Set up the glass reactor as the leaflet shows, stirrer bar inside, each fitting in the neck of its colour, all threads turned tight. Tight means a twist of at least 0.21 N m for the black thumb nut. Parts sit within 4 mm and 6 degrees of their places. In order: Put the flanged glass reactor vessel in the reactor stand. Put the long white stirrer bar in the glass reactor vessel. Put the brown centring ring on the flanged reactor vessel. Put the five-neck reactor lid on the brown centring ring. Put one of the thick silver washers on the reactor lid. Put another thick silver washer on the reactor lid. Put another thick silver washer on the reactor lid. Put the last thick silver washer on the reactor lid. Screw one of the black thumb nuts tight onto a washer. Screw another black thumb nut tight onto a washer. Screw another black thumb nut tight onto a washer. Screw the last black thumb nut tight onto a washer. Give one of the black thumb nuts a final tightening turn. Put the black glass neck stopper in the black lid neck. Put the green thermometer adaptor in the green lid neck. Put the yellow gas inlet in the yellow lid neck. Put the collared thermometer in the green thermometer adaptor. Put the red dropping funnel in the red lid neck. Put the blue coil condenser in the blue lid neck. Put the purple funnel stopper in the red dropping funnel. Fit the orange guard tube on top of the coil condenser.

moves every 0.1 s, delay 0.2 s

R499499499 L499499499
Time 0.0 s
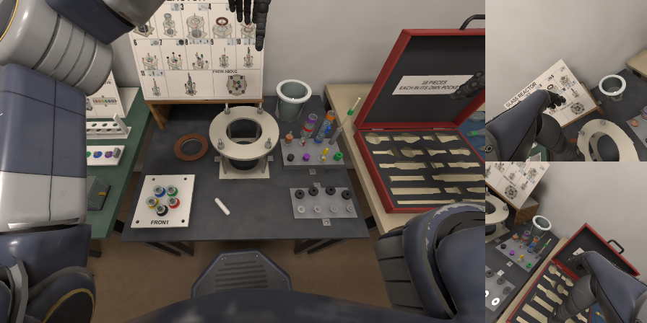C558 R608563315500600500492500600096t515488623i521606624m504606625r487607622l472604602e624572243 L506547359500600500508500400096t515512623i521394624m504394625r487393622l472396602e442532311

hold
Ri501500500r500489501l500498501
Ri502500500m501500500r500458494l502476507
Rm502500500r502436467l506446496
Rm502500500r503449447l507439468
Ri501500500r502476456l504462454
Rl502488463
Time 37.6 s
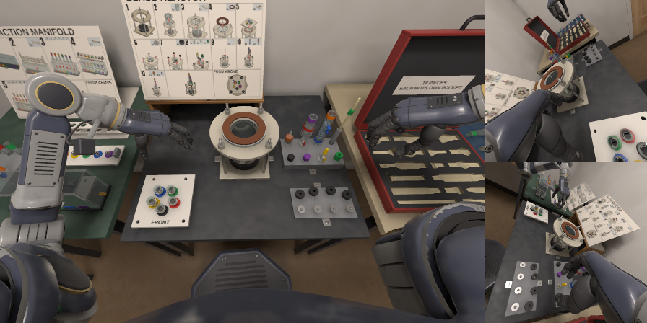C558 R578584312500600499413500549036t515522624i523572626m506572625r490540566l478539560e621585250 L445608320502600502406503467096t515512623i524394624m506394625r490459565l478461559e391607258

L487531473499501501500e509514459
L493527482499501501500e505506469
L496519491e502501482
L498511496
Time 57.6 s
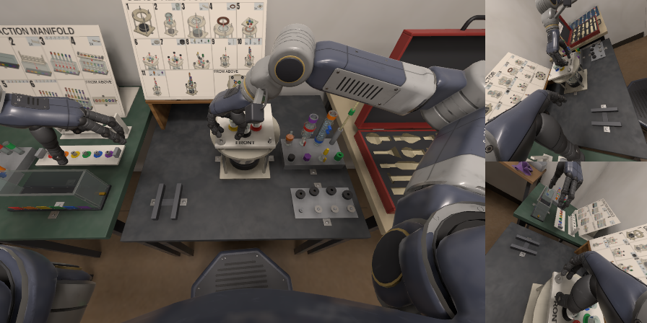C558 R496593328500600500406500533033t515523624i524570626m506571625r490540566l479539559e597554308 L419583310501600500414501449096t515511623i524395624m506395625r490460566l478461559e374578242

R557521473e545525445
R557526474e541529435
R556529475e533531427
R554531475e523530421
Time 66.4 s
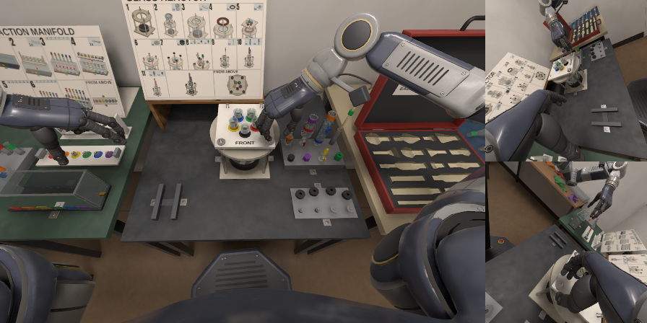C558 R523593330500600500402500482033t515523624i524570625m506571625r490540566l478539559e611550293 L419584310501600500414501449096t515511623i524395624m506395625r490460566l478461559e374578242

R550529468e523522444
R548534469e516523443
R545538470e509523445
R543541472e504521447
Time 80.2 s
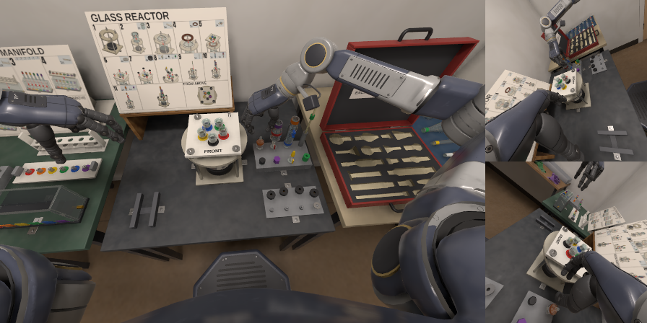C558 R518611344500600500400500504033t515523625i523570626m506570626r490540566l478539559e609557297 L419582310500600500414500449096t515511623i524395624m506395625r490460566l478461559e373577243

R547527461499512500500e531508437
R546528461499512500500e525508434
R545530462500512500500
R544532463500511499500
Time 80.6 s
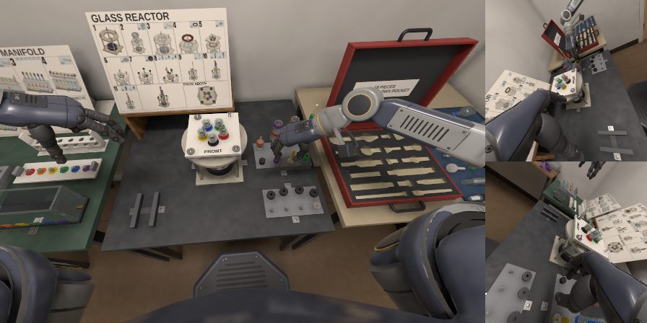C558 R536622328500600500402500520033t515523625i523570626m506570626r490540566l478539559e621560276 L419582311500600500414500449096t515511623i524395624m506395625r490460566l478461559e373578243

R539532467499509499500
R533531472499507500500e497511451
R524529480500506500500e495510465
R516526486500504499500e496508479
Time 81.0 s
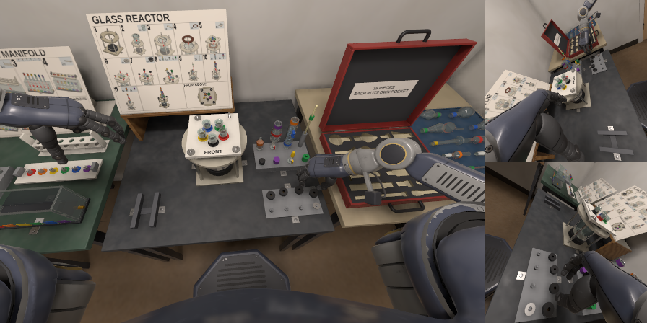C558 R557638311500600500407500537033t515523625i523570626m506570626r490540566l478539559e625567241 L419583311500600500414500449096t515511623i524395624m506395625r490460566l478461559e373578244

R509518492500502499500
R504510497
R501505499500501500500
R500503499
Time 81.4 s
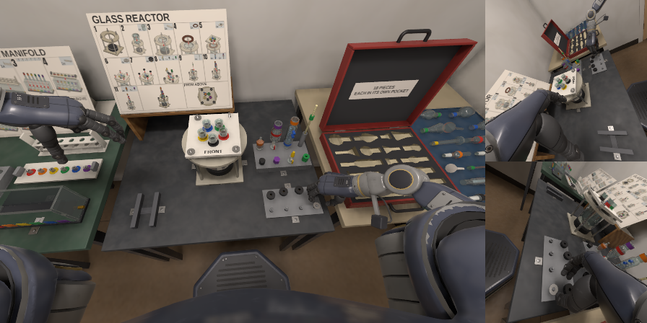C558 R563648306500600500409500542033t515523625i523570626m506570626r490540566l478539559e623570235 L419583311500600500414500449096t515511623i524395624m506395625r490460566l478461559e373578244

hold
hold
hold
hold
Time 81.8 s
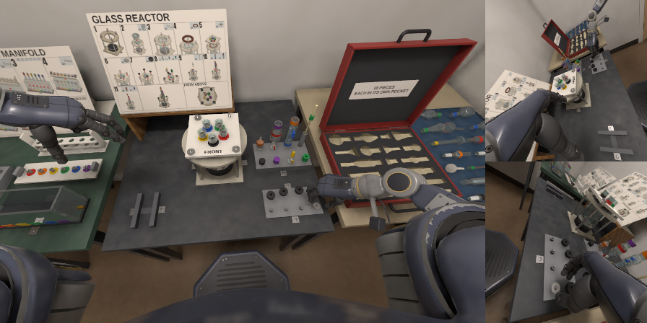C558 R563650306500600500410500543033t515523625i523570626m506570626r490540566l478539559e623571235 L419583311500600500414500449096t515511623i524395624m506395625r490460566l478461559e373578243

hold
R500499500
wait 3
R501510499
R501519499t500502500i500499500m500499500
R500520499
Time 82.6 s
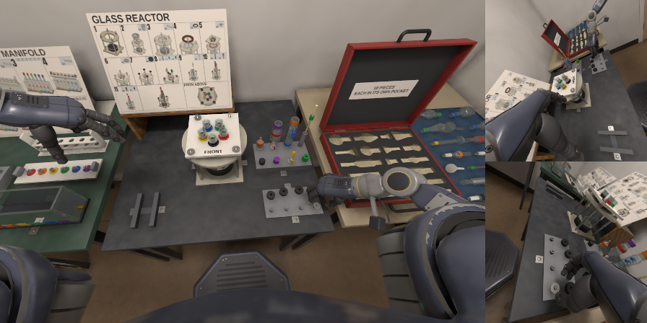C558 R563650306500600500410500543033t515523625i523570626m506570626r490540566l478539559e623572235 L419583311500600500414500449096t515511623i524395624m506395625r490460566l478461559e373578243

R500517499t500505500i500495500m500495500
R500509499t500506500i500495500m500494500
R500502499i500494500m500494500
Rt500505500i500494500m500494500
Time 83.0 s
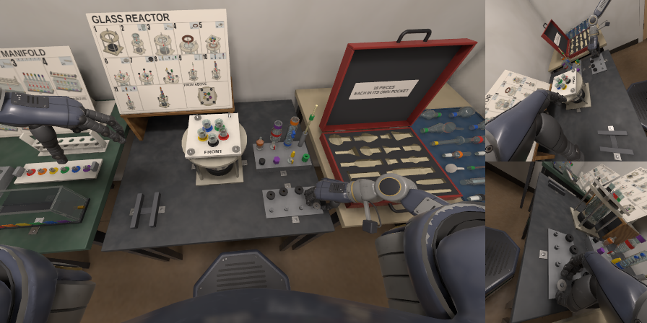C558 R563658306500600500410500543029t515525625i523569626m506569626r490540566l478539559e622577235 L419583311500600500414500449096t515511623i524395624m506395625r490460566l478461559e373578243

Rt499505500i500494500m500494500
Rt499500500i500499500m500494500
R500500499t500504499i500497499m500498499
Rt501509497i500496498m500498498r500500498l501500499
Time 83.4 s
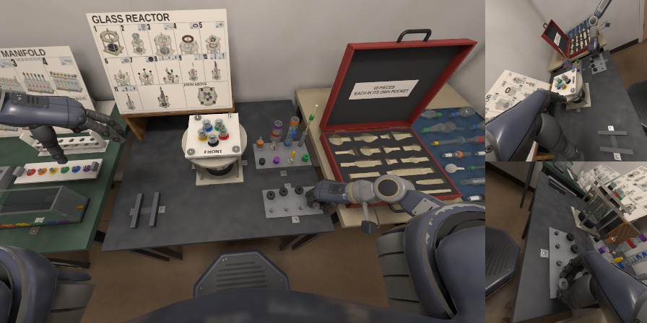C558 R563658306500600500410500543017t515529625i524562626m506561626r490540566l478539559e622577235 L419583311500600500414500449096t515511623i524395624m506395625r490460566l478461559e373578243

R500498499t502512497i500495499m500498498r500500497l501500497
R500491500t501510497m500497498
R498482501i499495499m500496498r500500497e503487505
R490471507i498494498r500500497l500500498
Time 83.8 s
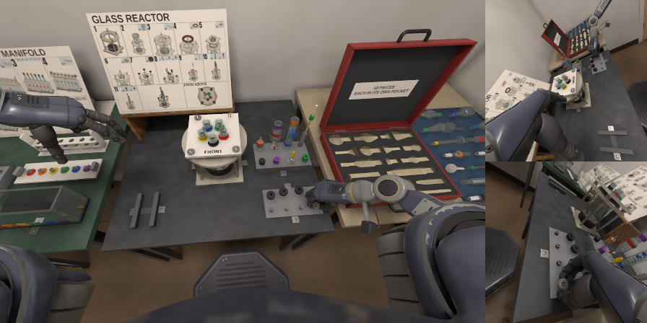C558 R563658306500600500410500543016t515531624i524562626m506561626r490540564l479540557e622576235 L419583311500600500414500449096t515511623i524395624m506395625r490460566l478461559e373578243

R482463515l500500498
R473460523t501509498r500500497l500501498
R466460529t502510497l501501498e504481551
R462461532t502511497i499494498r500501497l500501498e499479559
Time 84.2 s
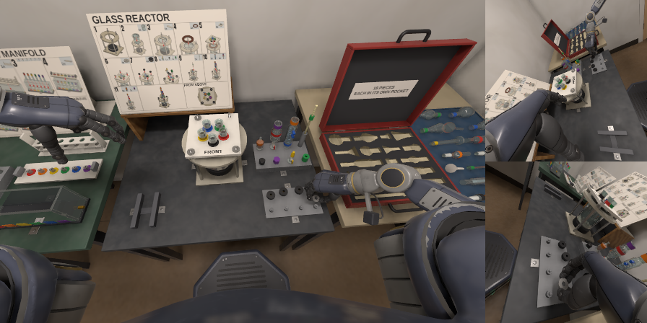C558 R557644311500600500410500543016t515530624i524562626m506561625r490540561l479540555e625568245 L419583311500600500414500449096t515511623i524395624m506395625r490460566l478461559e373578244

R460463533500500500500t502512497m500495498l500501498e493480561
R459466534t501512497i499493498e486483562
R458468535r499501499l500501498e480485559
R457469535e476485555
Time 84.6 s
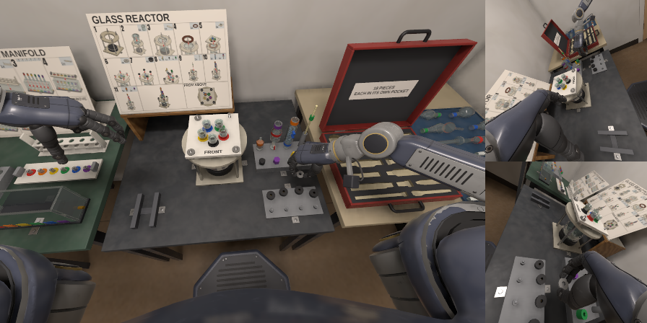C558 R542629324501600500410501543016t516531624i524562626m506561625r490540558l479541552e624561265 L419583311500600500414500449096t515511623i524395624m506395625r490460566l478461559e373578243

R456471536e471486552
R456473537r500501499e464486550
R455474538e461490546
R455477538e457491542
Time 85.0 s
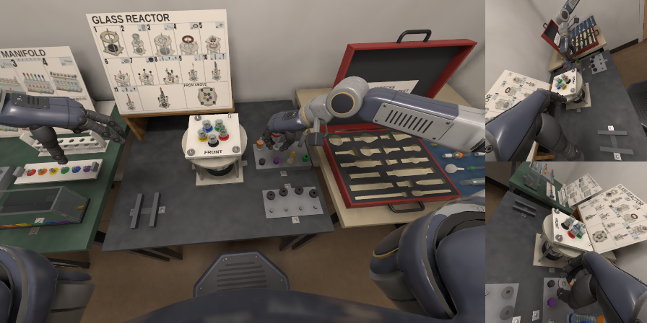C558 R521613342500600500410501543016t516531624i524563626m506561625r490541557l478542551e609552296 L419583311500600500414500449096t515511623i524395624m506395625r490460566l478461559e373578243

R456481537e455494537
R459485535e456499531
R463491531e459502525
R472501524e465505519
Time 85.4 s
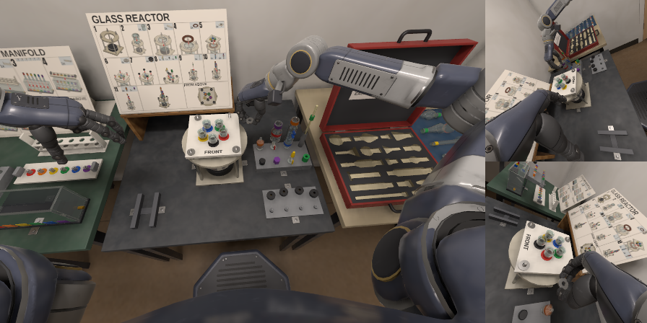C558 R500604360500600499410501543016t516531624i524563626m506561625r490542556l478542551e589550313 L419583311500600500414500449096t515511623i524395624m506395625r490460566l478461559e373578243

R480509517e475507512
R490511509
R498509503
hold
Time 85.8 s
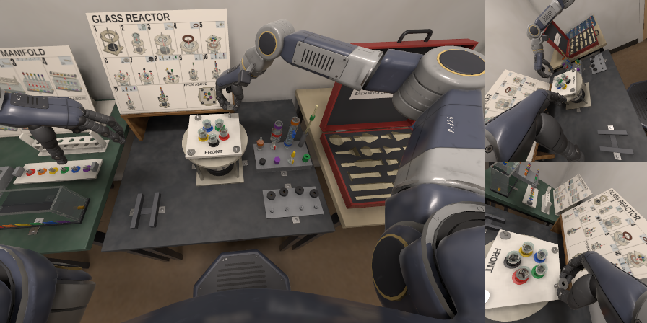C558 R488605370500600499410500543016t516531624i524563626m506561625r490542556l478542551e578552319 L419583310500600500414500449096t515511623i524395624m506395625r490460566l478461559e374578243

R501501499
R501500499
hold
hold
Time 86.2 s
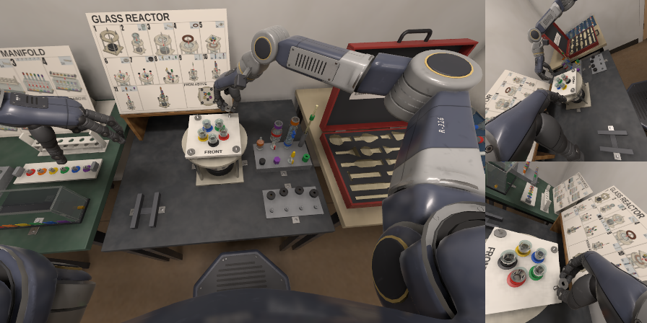C558 R488607370500600500410500543016t516531624i524563626m506561625r490542556l478542551e578553319 L419583310500600500414500449096t515511623i524395624m506395625r490460566l478461559e373578243

hold
hold
R502499499
hold
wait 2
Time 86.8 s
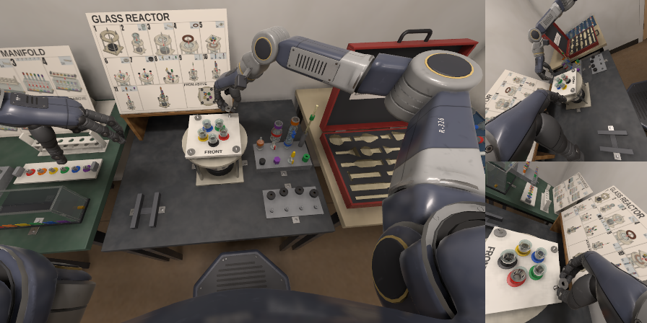C558 R488607370500600500410500543016t516531624i524563626m506561625r490542556l478542551e578553319 L419583310500600500414500449096t515511623i524395624m506395625r490460566l478461559e373578243

R502501499
R502504498
R502505498i499492498m500496499r500501499
R502505499
R502507499
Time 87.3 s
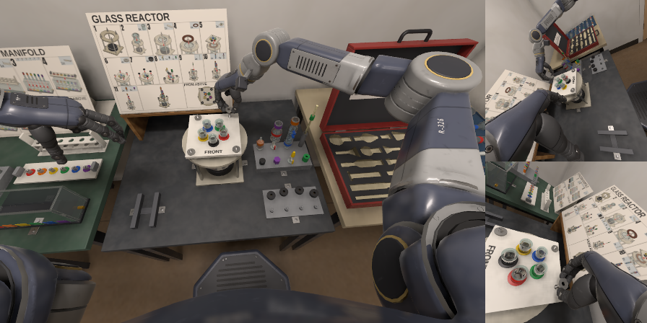C558 R488609370500600500410500543016t516531624i524563626m506561625r490542556l478542551e578554319 L419583310500600500414500449096t515511623i524395624m506395625r490460566l478461559e374578243

R501509499
R501509499
R501507499
R501505499
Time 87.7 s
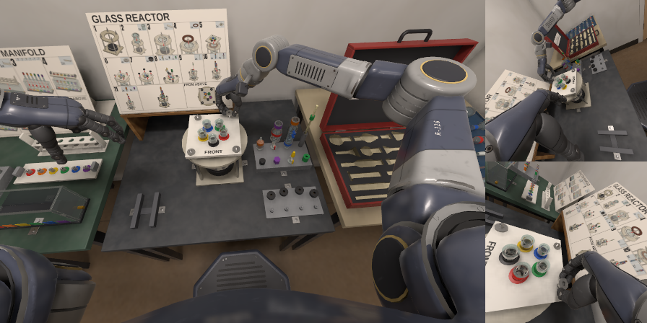C558 R489612370500600500410500543016t516531624i524562626m506561626r490543556l478542550e578555319 L419583310500600500414500449096t515511623i524395624m506395625r490460566l478461559e373578243

hold
hold
Rt501509498i499494498m500496499
Rt500503499i499498499m500499499
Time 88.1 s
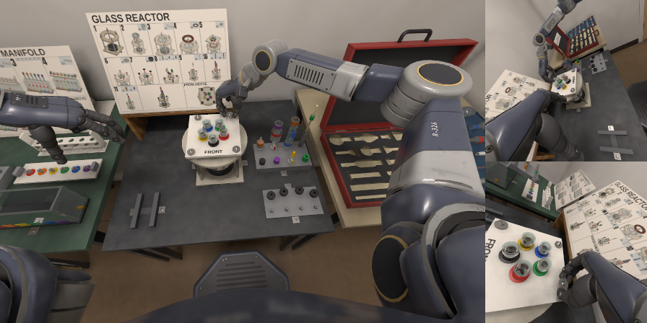C558 R489614370500600500410500543016t516531624i524562626m506561626r490543556l478542550e578557319 L419583310500600500414500449096t515511623i524395624m506395625r490460566l478461559e373578243

Rt500499500i500501500m500501500
Rt500498500i500502500m500502500
Rt500497500i500503500m500503500
Rt500496500i500505500m500504500
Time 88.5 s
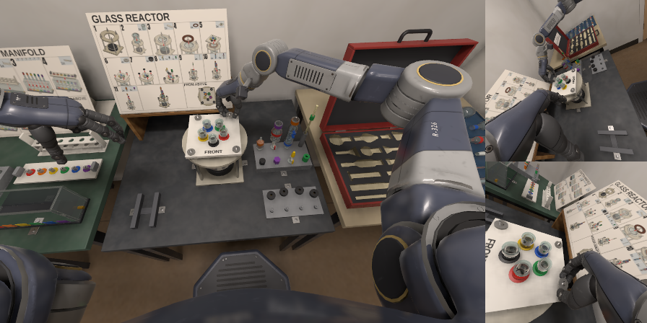C558 R489614370500600500410500543018t515529625i524563626m506562626r490543556l478542550e578557319 L419583310500600500414500449096t515511623i524395624m506395625r490460566l478461559e374578243

Rt500494500i500508500m500508500r500499504l500498504
Rt500496500i499507500m500506500l500499503
Rt500498500i499506500r500498507l501498506
Ri499502500r500499504l500499503
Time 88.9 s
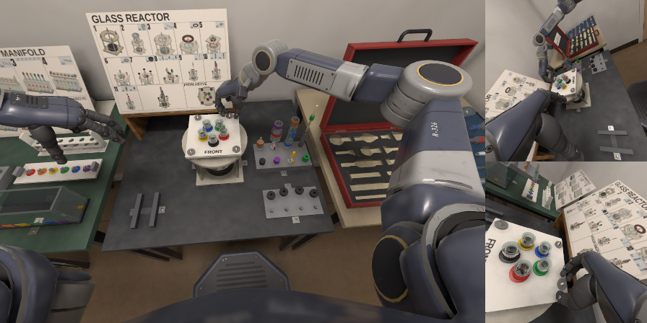C558 R489614370500600500410500543031t515524625i524571626m506569626r490542559l478540553e578557319 L419583310500600500414500449096t515511623i524395624m506395625r490460566l478461559e373578243

Ri500499500r500500502
Rr500500502l500500502
R501498499i500498500r500499503
R501491499i500498500
R502483498t500497500i500502500m500503500r500500502l501500502e501490499
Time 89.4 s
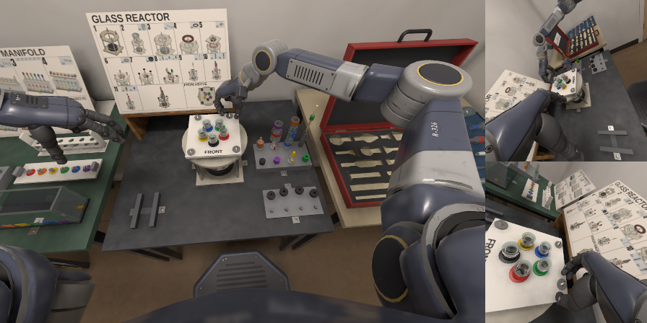C558 R489614370500600500410500543033t515523625i523571626m506570626r490541563l478539557e578557319 L419583310500600500414500449096t515511623i524395624m506395625r490460566l478461559e374578243

R507479493e506487497
R514480485e514486493
R525489473
R535501463
